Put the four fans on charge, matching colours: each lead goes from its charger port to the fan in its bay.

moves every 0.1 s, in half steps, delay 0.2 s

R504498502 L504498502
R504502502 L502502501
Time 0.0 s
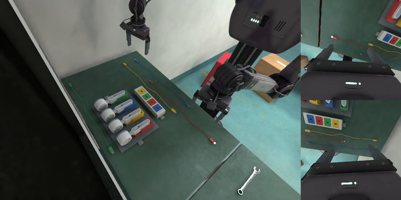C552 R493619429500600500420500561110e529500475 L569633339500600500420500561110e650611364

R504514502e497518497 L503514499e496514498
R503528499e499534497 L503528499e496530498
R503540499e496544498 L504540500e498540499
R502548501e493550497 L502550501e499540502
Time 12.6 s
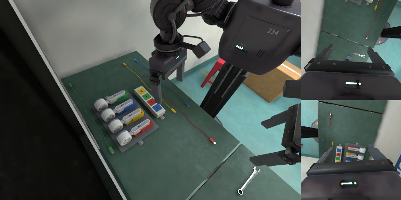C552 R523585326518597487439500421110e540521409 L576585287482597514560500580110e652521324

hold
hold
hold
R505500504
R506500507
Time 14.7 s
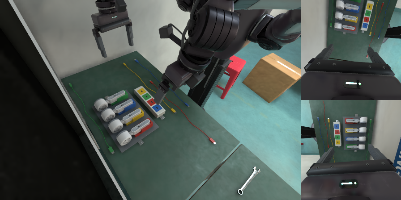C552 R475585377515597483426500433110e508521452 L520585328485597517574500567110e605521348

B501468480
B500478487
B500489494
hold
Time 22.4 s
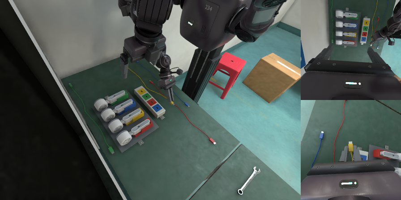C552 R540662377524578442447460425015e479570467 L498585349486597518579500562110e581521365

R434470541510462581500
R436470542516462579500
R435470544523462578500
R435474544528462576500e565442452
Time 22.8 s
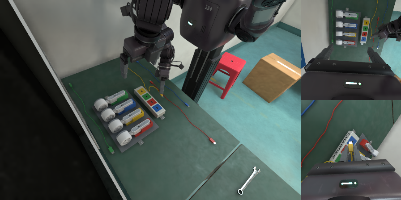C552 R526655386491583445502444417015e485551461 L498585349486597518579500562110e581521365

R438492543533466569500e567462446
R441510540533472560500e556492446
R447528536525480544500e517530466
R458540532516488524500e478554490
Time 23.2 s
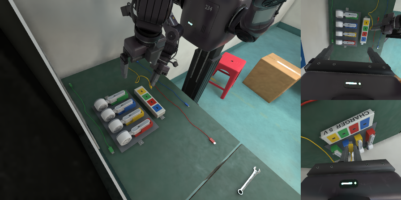C552 R511651395460579453550476417015e498538452 L498585349486597518579500562110e581521365

R469536526509496510500e467550505
R481522518e474532510
R493510510e485516509
hold
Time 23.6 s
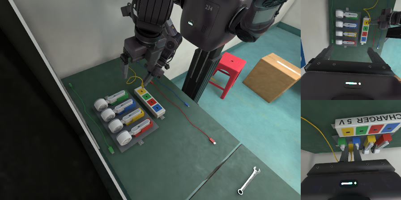C552 R501658401447574459562500421015e497546448 L498585348486597518579500562110e581521365

hold
hold
R502506501
R504516502
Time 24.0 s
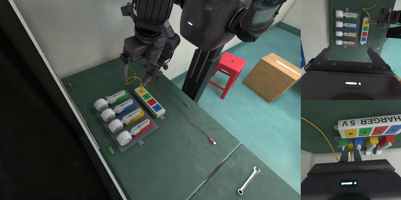C552 R500659402447574459561500421015e495548449 L498585349486597518579500562110e581521365

R504524500
R506528501e491536496
R504526502e487540501
R501522503e484536506
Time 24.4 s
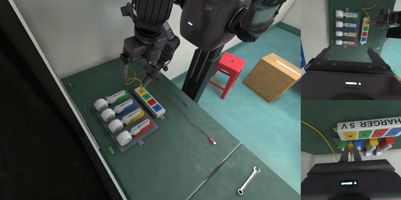C552 R501662402447574459562500421015e496551448 L498585348486597518579500562110e581521365

R501518503e486530507
R503514503e488524508
R504518502e489526506
R504520502e487526510
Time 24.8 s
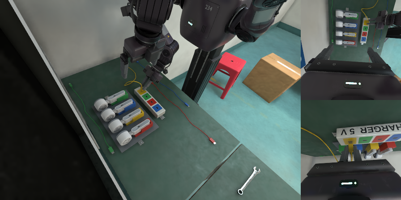C552 R501667401447574459561500421015e493558448 L498585349486597518579500562110e581521365

R504522502e486526511
R502520501e488520512
Re492512509
hold
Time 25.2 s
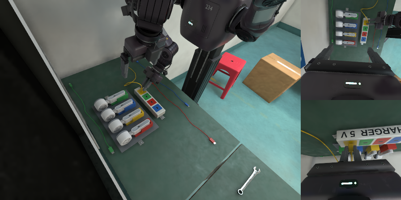C552 R501669402446573458561500421015e491563450 L498585349486597518579500562110e581521365

R502512501e493504510
R502506501e487508514
R502504501502500496500
hold
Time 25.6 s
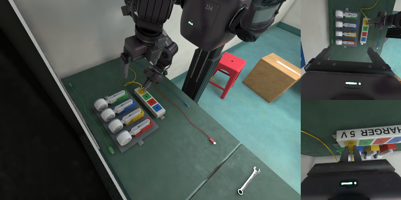C552 R501669402446573458561500421015e490565451 L498585349486597518579500562110e580522365

hold
hold
R502498501500500500500
hold
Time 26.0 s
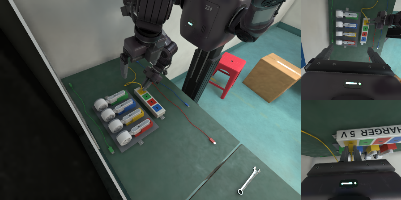C552 R501669402446573458561500421015e489565452 L498585349486597518579500562110e581522365

hold
hold
R502498501500500500514
hold
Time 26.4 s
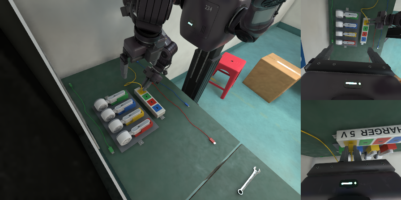C552 R501669402447574459561500421015e489565452 L498585348486597518579500562110e581522365

hold
hold
hold
hold
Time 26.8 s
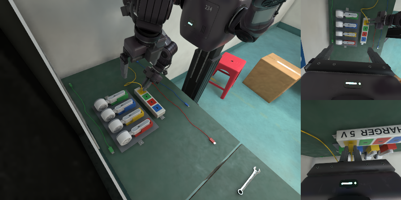C552 R501669401447574459561500421023e489565452 L498585349486597518579500562110e581521365

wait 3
R501500503
R503500503
hold
R503500503501500498500
hold
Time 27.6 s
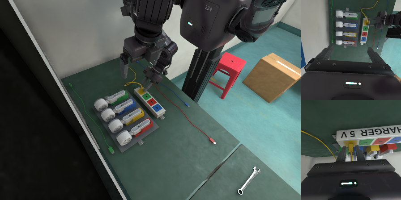C552 R501669402447574459561500421029e489565452 L498585348486597518579500562110e581521365

hold
R507492505 L503500503500500500460
R513482510 L503500503500500500460
R522466519 L503498503500500500460
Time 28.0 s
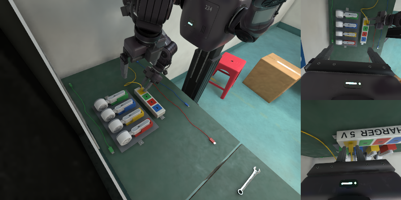C552 R501669402447574459561500421029e488565452 L498585348486597518579500562110e581521365

R530448522e513464490
R526426520497504497500e525422489
R520412515494510489500e527384508 L503500503500500500460
R505400509490522474500e497382562 L503500503500500500460
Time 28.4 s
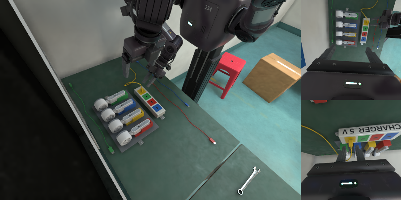C552 R506660405448575459561499421029e490561451 L498585349486597518579500561091e581521365

R486392503487536459500e457412619 L500500504500500500460
R460394498485544450500e436452656 L498498505
R435400493484550447500e444478657 L499502508
R421404492488554447500 L497510521499500502500
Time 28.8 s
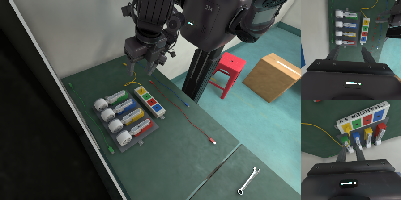C552 R506638406457582462541480411029e489538463 L499585348486597518579500562070e581522365

R417406490492554448500 L494520539503498503500
R417408490496556450500 L490538568508498508500
R417408490499556452500 L482552595509498510500
R417408490505558454500e515474491 L478558610510496511500
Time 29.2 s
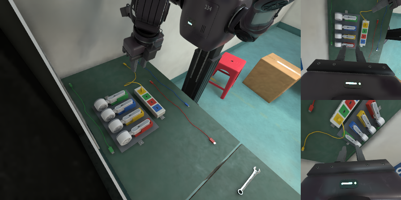C552 R487617404478592468492466406029e480535492 L496588355485597519578500562030e582523363

R416410492509558454500e531452463 L477562619512496512500
R421414492512556457500e545442437 L477562619512498512500
R427420492512552464500e555446415 L478560615513498510500
R446434494509540474500e548466414 L477560617513496510500
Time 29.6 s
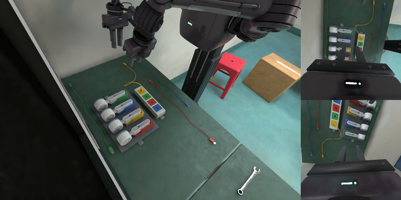C552 R468597402501597478442482420029e483530493 L491602379476593526577502564030e585533353

R467454496507526484500e537486426 L477562619512496512500
R485476500503514493500e519498452 L477564623512498512500
Re508504477 L477564623512498512500
R501502503500500500500 L476564620512498512500
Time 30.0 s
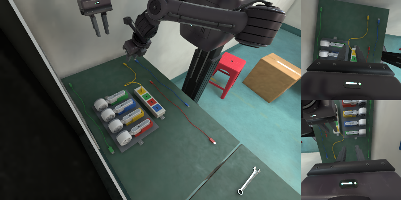C552 R457585400513598482421500438029e493522478 L485615405468588534575502566030e578543351

R503502503 L474564620512498512500e443552532
L475566618513498510500e441554540
L477566619513496510500e443558545
L477566617512496512500
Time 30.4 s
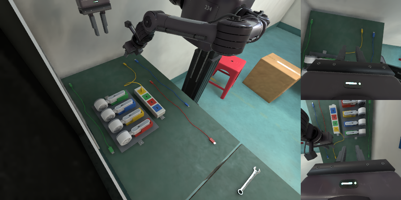C552 R457585401514597482421500438029e494522476 L479629431460582541574502568030e566554356

L478566615510498511500
L481572599510498511500
L484578581512498512500
L488584558510498511500e481570544
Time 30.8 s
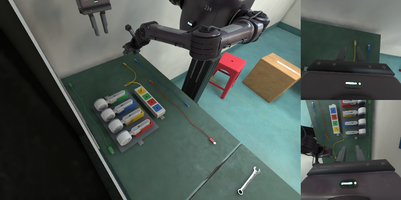C552 R457585401514597482421500438029e494522476 L473644457453574548572500570030e554568367

L493584541508498508500
R504498500 L498566525504500506500
L499544513
L500522504
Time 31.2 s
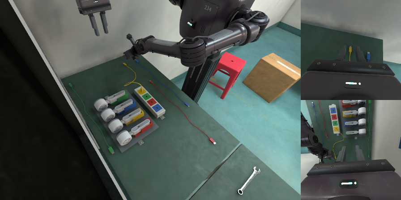C552 R457585401514597482421500438029e494522476 L471661469448568552570499571030e550583377

hold
hold
hold
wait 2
R507500499 L501500498
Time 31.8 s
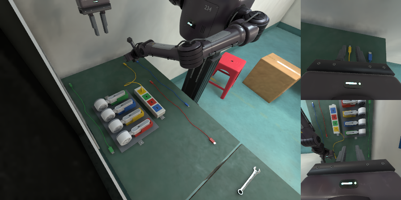C552 R457585401514597482421500438029e494522476 L470666470448567552571500571030e550588379

hold
L503498499
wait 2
L498508504
L495520507502500501500
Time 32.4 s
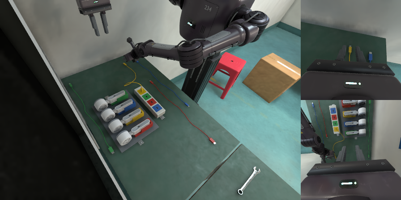C552 R457585400514597482421500438029e494522476 L470666470448567552571500571030e550588379

L493536512502502501500
L488548512e496528535
L493550510
L498542504
